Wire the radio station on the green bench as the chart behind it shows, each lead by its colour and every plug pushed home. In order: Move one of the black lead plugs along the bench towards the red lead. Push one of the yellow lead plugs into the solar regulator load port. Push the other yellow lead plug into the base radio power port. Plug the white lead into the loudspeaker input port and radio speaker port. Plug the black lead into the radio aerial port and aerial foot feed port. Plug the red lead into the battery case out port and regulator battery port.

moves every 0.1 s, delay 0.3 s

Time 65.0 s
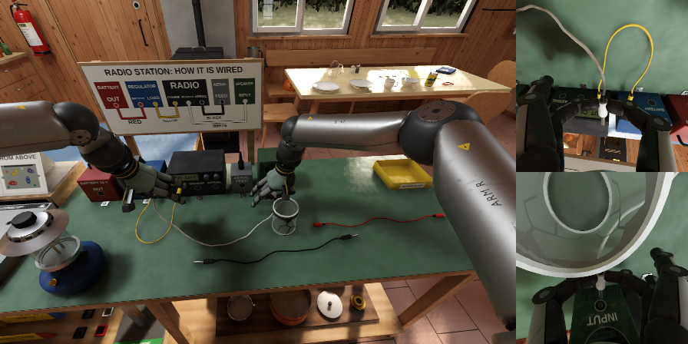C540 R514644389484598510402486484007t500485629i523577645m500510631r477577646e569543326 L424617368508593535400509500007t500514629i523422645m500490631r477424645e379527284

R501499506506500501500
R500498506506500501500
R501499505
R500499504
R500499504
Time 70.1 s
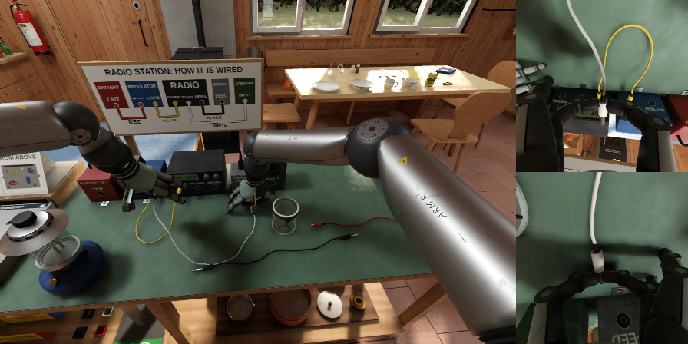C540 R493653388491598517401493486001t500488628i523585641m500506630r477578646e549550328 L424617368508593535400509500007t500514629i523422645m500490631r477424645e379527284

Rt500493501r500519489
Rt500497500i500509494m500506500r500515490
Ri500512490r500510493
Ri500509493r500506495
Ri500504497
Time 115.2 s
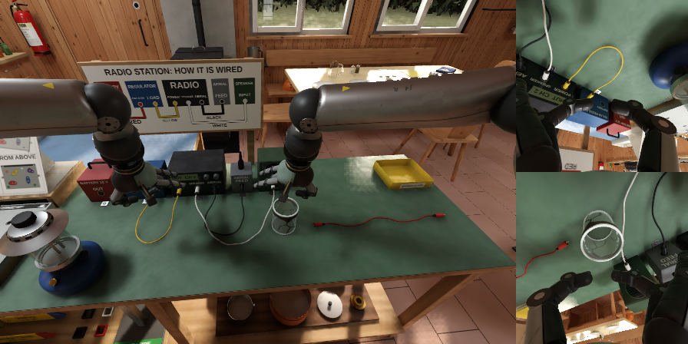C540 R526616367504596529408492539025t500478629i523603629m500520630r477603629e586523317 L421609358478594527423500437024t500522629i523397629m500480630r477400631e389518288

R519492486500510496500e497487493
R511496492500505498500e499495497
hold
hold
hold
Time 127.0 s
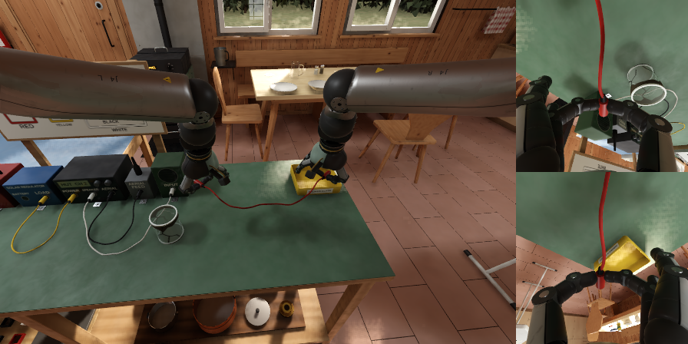C540 R548609380512595529420492559007t500485629i523577645m500510631r477578645e593520312 L457608372483595527432509427007t500515629i523421645m500490631r477423646e419515304

R486474509501483499500 L499475510502518500500t500488493m500518489r500499500
R488477508502485500500t500510494m500485491 L498477509502515500500t500490494m500516491
R491481506501488500500t500508495i500500501m500488493r500499501 L498482506501512501500r500501500
R495489503501493500500 L500489503500508501500t500492495m500512493
R498496500501497500500r500500501 L500496501
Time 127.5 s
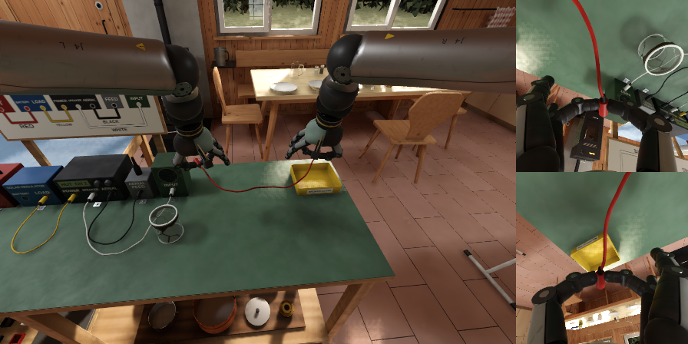C540 R541595386502594534405491529007t500485629i523577645m500510631r477577645e591514309 L456594378492594534411509455007t500515629i523424645m500490631r477423645e416508298

R500499499 Lr500499500
hold
Rm500488494r500501499
hold
L500499498
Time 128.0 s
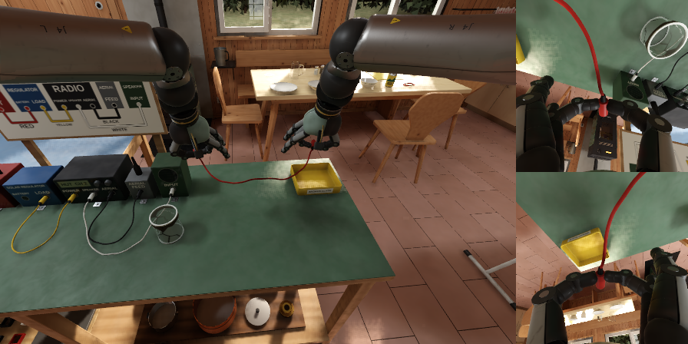C540 R538590388497594535402491517008t500485629i523577646m500510631r477578646e591512309 L456590381496594535406508466007t500515629i523423645m500490631r477423645e415507297

hold
L500499498
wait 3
B500503500
B500508500
B500513500
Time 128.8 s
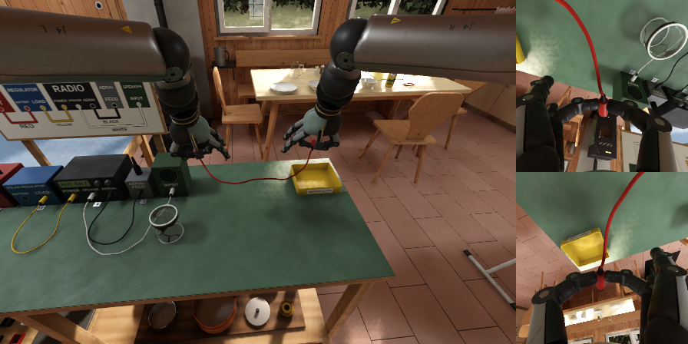C540 R538590388497593535402491517008t500485629i523577646m500510631r477578645e591512309 L456590380496594535406508466007t500515629i523423645m500490631r477423646e415506297

B500519500
B500526500
B501531500
B501537501
B500542501
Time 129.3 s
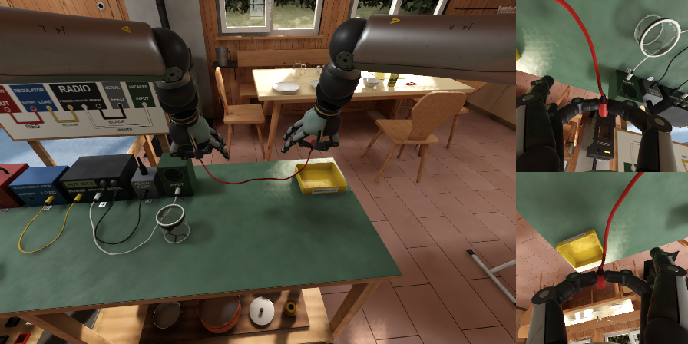C540 R538590388497593535402491517008t500485629i523577646m500510631r477578645e591512309 L456590380495594535406508466007t500515629i523423645m500490631r477423646e415506297

B500546500
B501550500
B501555500
B500558500
B500562501
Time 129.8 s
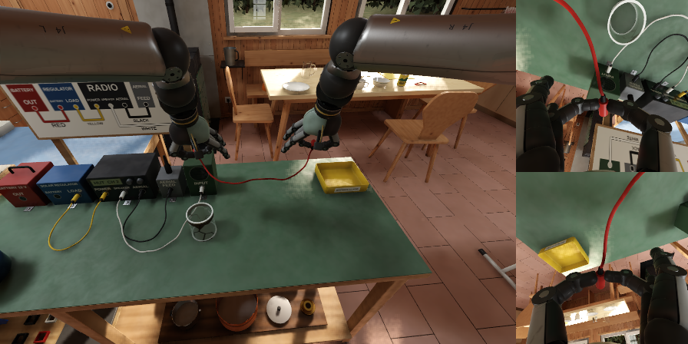C540 R538590388497593535402491517008t500485629i523577646m500510631r477578645e593512309 L456590380495594535406508466007t500515629i523423645m500490631r477423646e417506297

B501565501
B501568500
B501569500
B501570501
B501571501
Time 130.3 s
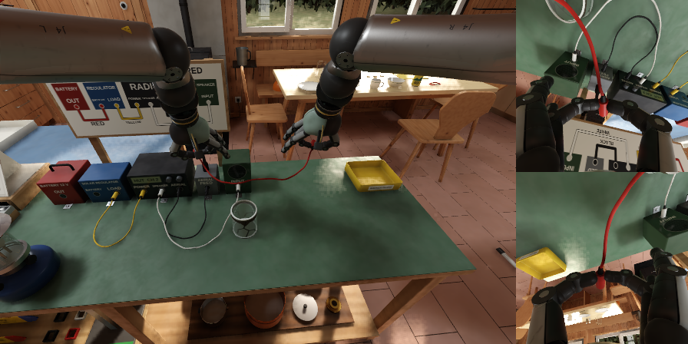C540 R538590388497593535402491517008t500485629i523577646m500510631r477578645e594512309 L456589380495594535406508466007t500515629i523423645m500490631r477423646e418506297

B500571500
B500572500
B501571501
B501570501
B501568500
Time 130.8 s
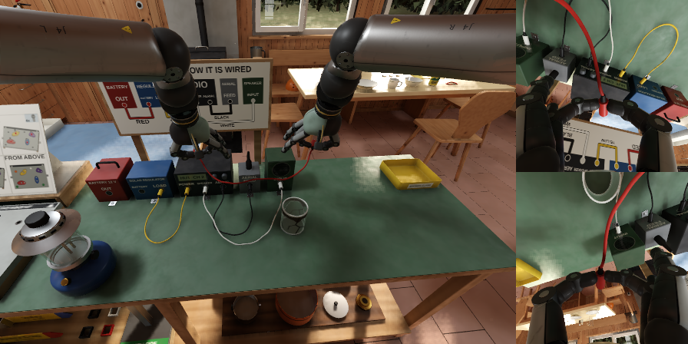C540 R538590388497594535402491517008t500485629i523577646m500510631r477578645e595512309 L456590380496594535406508466007t500515629i523423645m500490631r477423646e419506297

B500568500
B500564500
B501562501
B501558501
B500554500
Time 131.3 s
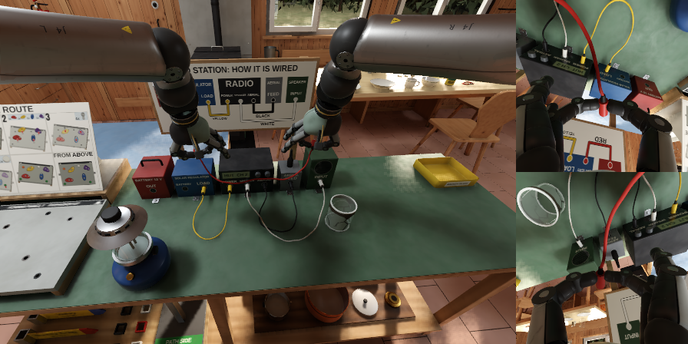C540 R538590388497594535402491517008t500485629i523577646m500510631r477578645e595512309 L456590380496594535406508466007t500515629i523423645m500490631r477423646e419506297

B500548500
B501543500
B501539500
B500534500
B500529500
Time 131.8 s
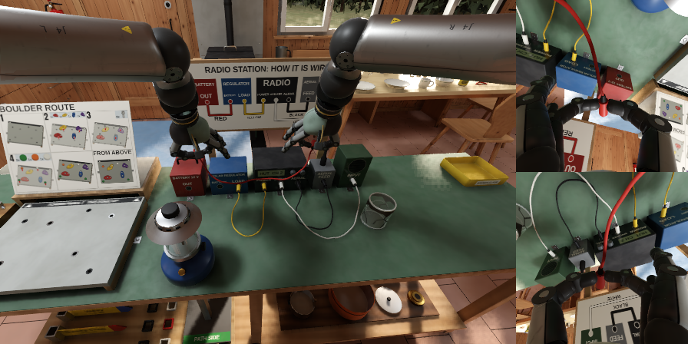C540 R539590388498593535402491517008t500485629i523577646m500510631r477578645e594512309 L457590380496594535406509466007t500515629i523423645m500490631r477423646e418506297

B500523500
B500517500
B500510500
B500505500
hold
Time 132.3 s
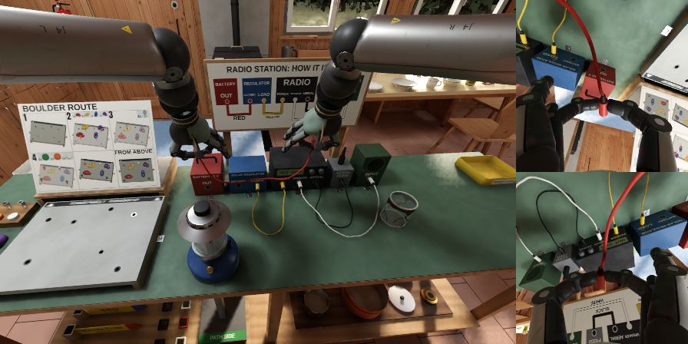C540 R539589388498593535402491517008t500485629i523577646m500510631r477578645e593512309 L457590380496594535406509466007t500515629i523423645m500490631r477423646e417506297

hold
hold
hold
hold
R498502497 L499503501499503499500
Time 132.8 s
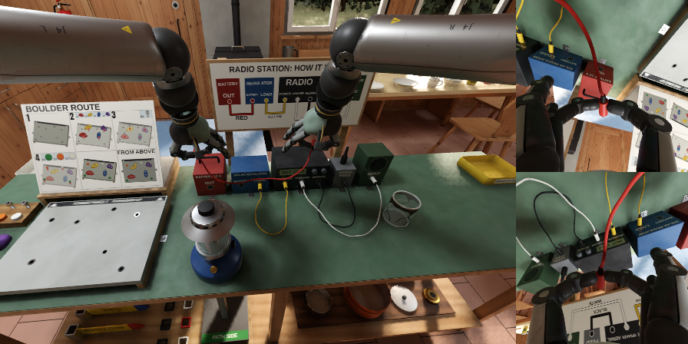C540 R538590388497593535402491517008t500485629i523577646m500510631r477578645e591512309 L456590380496594535406508466007t500515629i523423645m500490631r477423646e415506297

R498506496500499500500 L499508503498507498500
R497509496500498500500 L498514506498510497500
R496510496500498500500 L498517509497513496500
R495513494500498500500 L498520510496515495500
R495516493500497500500 L498521509496516495500
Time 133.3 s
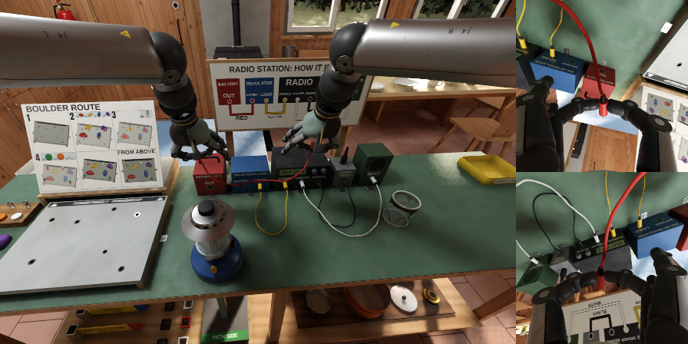C540 R538592387497593535402491516008t500485629i523577646m500510631r477578645e591513309 L456592382500594533404509472007t500515629i523423645m500490631r477423646e414508298

R494518492500496500500 L499523508496515496500
R494519492500496500500 L499525507497513496500
R494520492500497500500 L500532505498508497500e500528513
R494520491500497500500 L500540502
R494520491500496500500e498507505 L500544500
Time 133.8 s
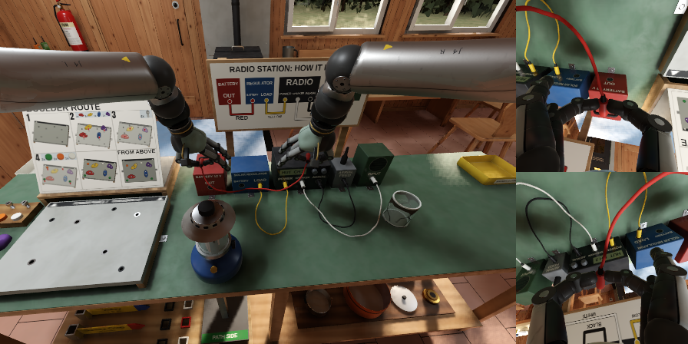C540 R535600384495594535401491510008t500485629i523577646m500510631r477578645e593516310 L456604387515596524401516499007t500515629i523423645m500490631r477423646e412517302

R494519492500496500500 L499543499
R494519492500496500500 L500537498t500491495i500499500m500513493
R494517493500497500500 L500531498
R496513494500498500500 L500527498t500492495m500512494
R496511494500498500500 L500526498e500524505
